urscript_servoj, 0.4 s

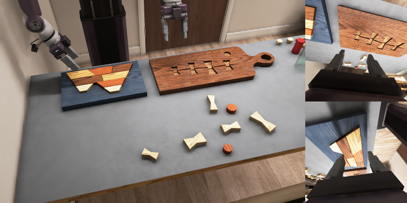R joints 15 11 87 73 60 29 -164, 315 -160 117, 2 44 -90, -100 0 -2, 70. L joints 21 25 37 128 -15 -33 -6, 348 264 191, 40 0 -92, 0 100 0, 68. Torso joints 896. Base. Camera 1223 -38 828, -64 15 -75, 23 97 -1
servoj([0.2671, 0.1865, 1.5165, 1.2777, 1.0524, 0.5107, -2.8566]) # right
rq_move(66) # right
servoj([0.3655, 0.4346, 0.6386, 2.2386, -0.2705, -0.5751, -0.1080]) # left
rq_move(69) # left
set_torso([0.896])
set_base([0.000, 0.000, 0.0000])

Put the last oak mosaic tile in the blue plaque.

servoj([0.3647, 0.0377, 1.3549, 1.4938, 0.8309, 0.5883, -2.7194]) # right
servoj([0.3652, 0.4347, 0.6379, 2.2382, -0.2704, -0.5741, -0.1076]) # left
set_base([0.000, 0.000, 0.0001])
